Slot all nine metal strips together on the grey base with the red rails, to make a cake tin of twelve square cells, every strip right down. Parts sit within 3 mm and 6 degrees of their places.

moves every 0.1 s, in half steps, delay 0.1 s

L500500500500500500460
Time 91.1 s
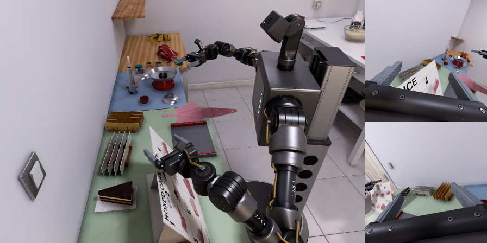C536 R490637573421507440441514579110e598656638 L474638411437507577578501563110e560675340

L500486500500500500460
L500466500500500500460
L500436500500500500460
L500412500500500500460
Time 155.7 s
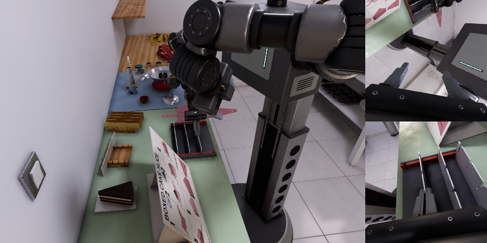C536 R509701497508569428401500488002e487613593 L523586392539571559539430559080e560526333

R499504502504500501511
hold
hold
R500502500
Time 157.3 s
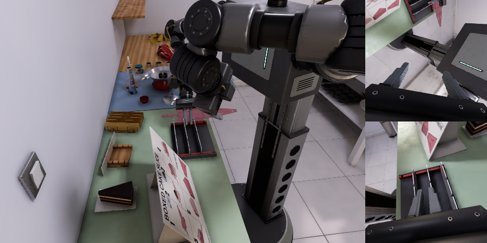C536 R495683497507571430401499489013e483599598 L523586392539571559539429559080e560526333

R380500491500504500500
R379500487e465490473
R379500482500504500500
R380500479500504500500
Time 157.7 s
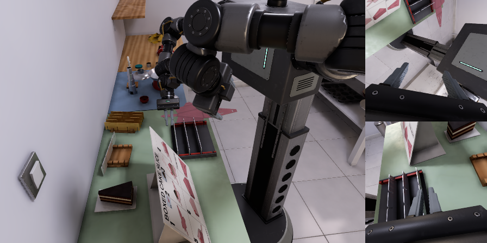C536 R469683495506570429400500492013e476595593 L523586392539571559539430559080e560526333

R382500475500504500500
R381498470502504501500
R383498465502504501500
R385500459
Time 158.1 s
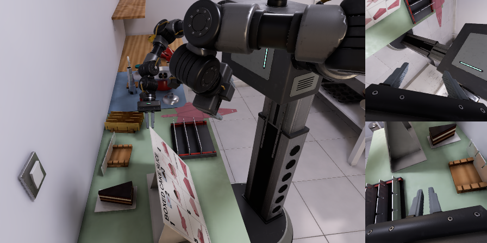C536 R446683489504571429400500495013e468597584 L523586392539571559539430559080e560526333

R387500453500504500500
R388500450
R392500445502504501500
R395500443501504503500
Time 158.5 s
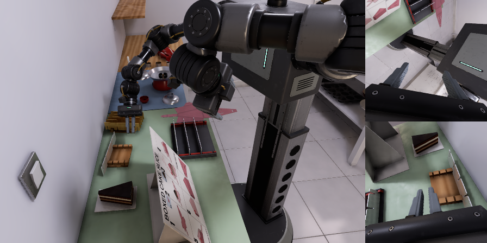C536 R426683481503570429400501496013e462600573 L523586392539571559539430559080e560526333

R397508444501504503500
R402522448500504500500
R424536458
R454544475502502501500
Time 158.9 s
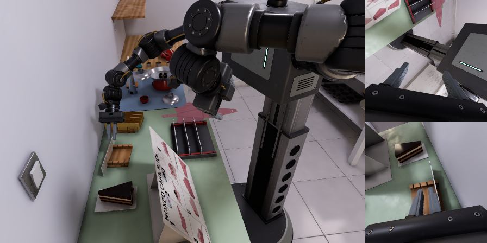C536 R407685471502570429400501498013e454602552 L523586392539571559539430559080e560526333

R480536491
R494520498501502503500
R499508502
hold
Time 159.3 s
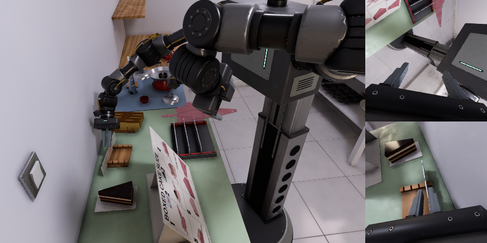C536 R402691468501571429400500499013e453606538 L523586392539571559539429559080e560526333

hold
hold
hold
hold
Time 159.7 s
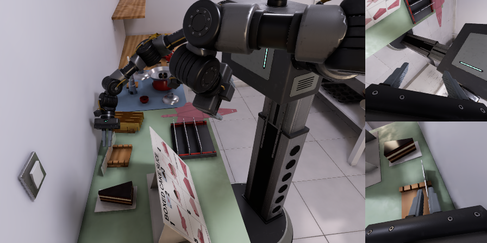C536 R402691468500571429400500499013e453606539 L523586392539571559539429559080e560526333

R502500501
hold
hold
hold
R500514500
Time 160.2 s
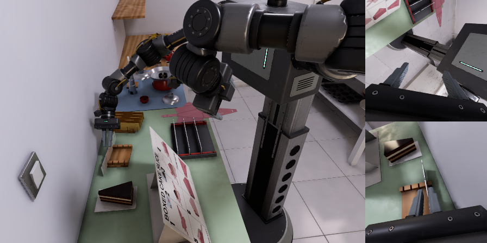C536 R402691468500571429400500499013e453606539 L523586392539571559539429559080e560526333

R500526500
R501540498
R501540498
R500534500
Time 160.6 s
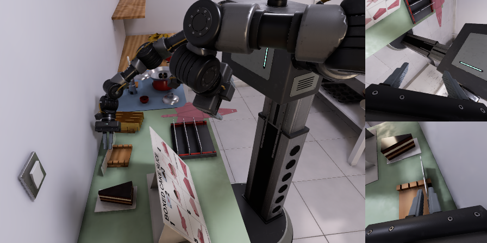C536 R402697468501571429400500499013e454609535 L523586392539571559539430559080e560526333

R500522500
hold
R500504500
hold
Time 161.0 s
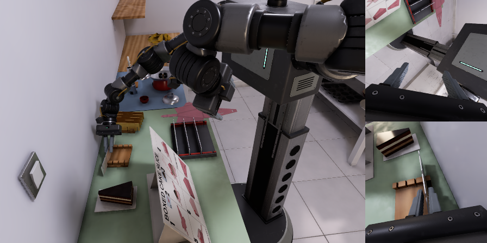C536 R402701468500571429400500499013e455612530 L523586392539571559539429559080e560526333

hold
hold
R500500500500500500487
hold
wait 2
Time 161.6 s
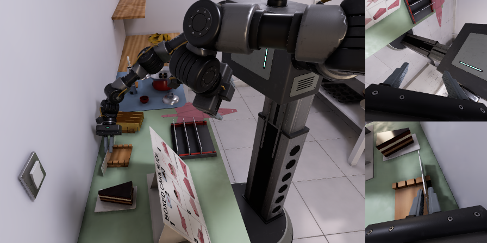C536 R402701468500571429400500499005e455612529 L523586392539571559539429559080e560526333

hold
hold
R500494500
R500486500
R500470500
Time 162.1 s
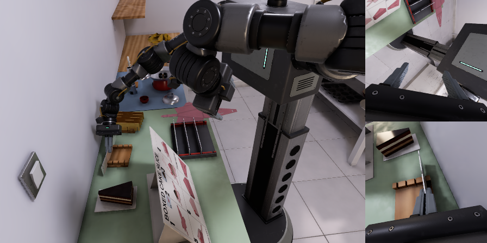C536 R402700468500571430400500499002e455612529 L523586392539571559539429559080e560526333

R500452500
R499440502
R501436503
R520444509
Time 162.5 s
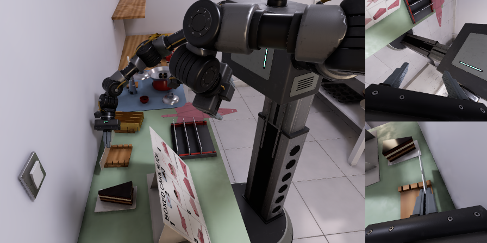C536 R402690468500571430400500500002e453605540 L523586392539571559539429559080e560526333

R551452524500498500500
R581468540
R601482551498496499500
R610492554
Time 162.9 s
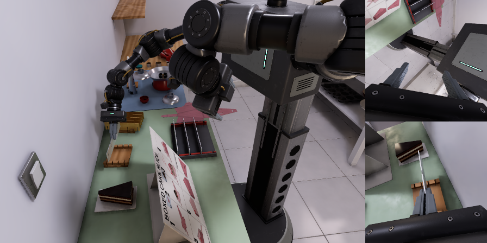C536 R416683475500571430400499499002e456601560 L522586392539571559539429559080e560526333

R613496553499496497500
R610498548499496497500
R613502547
R614500545500496500500
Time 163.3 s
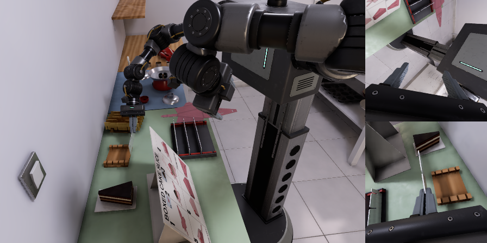C536 R435683483502571430400500497002e463600574 L523586392539571559539429559080e560526333

R614500543500496500500
R617498540498494499500
R619500536
R619500530500496500500e533484544
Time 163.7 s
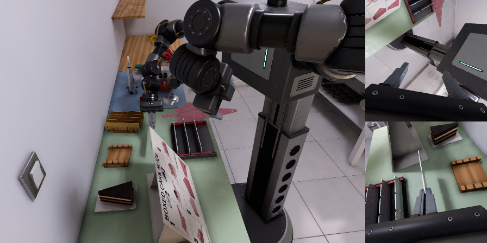C536 R457683491504571430400500494002e472598587 L523586392539571559539429559080e560526333

R620500526500496500500
R620500521
R623500518498496499500
R622500514
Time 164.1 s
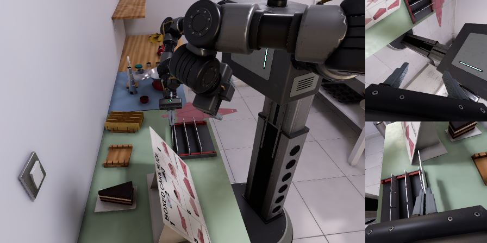C536 R480683496505571430400500492002e478596595 L523586392539571559539429559080e560526333

R622498509500496500500
R621500507
R621502505501496498500
R615516505
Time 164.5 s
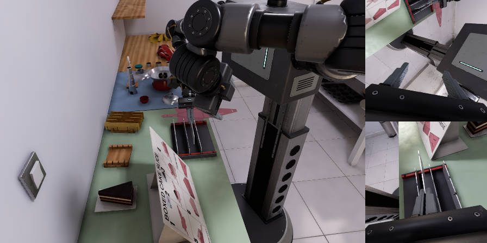C536 R507683498507571430401500490002e486601599 L523586392539571559539429559080e560526333

R602540507498498499500
R576556506e530558487
R543558505500498500500
R515542501
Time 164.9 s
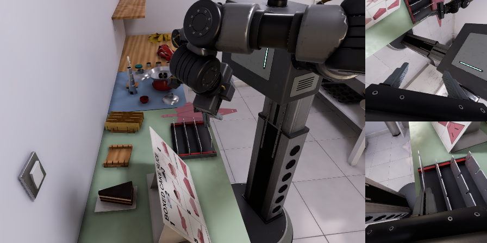C536 R522691499508570429401500489002e492609598 L523586392539571559539430559080e560526333

R503522499
hold
hold
hold
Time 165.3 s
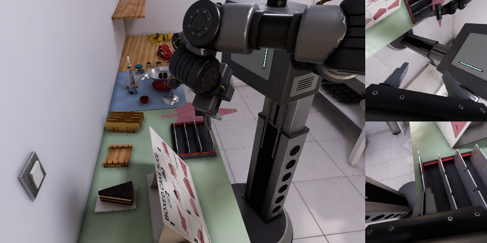C536 R523695499509571430401500488002e493613596 L522586392539571559539429559080e560526333

hold
hold
R499498502
hold
hold
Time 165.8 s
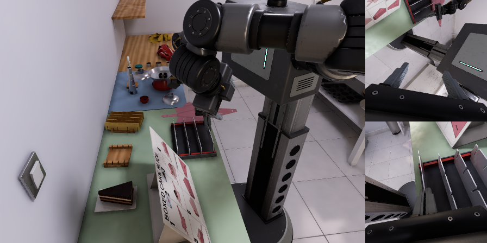C536 R523695499509571430401500488002e492613596 L523586392539571559539429559080e560526333

hold
R500506500
R499512502
R499518502
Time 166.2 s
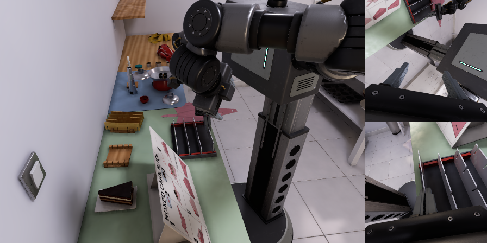C536 R523695499509571430401500488002e493613596 L523586392539571559539429559080e560526333

R500520500
R500520500
R500520500
R499520502
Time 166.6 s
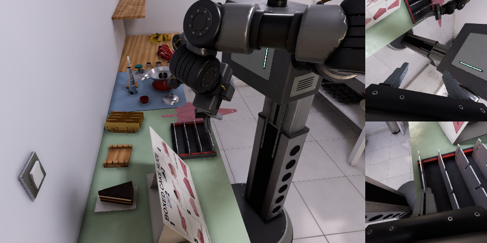C536 R523699499509571430401500488002e493615595 L523586392539571559539429559080e560526333

R499516502
hold
hold
R499502502
hold
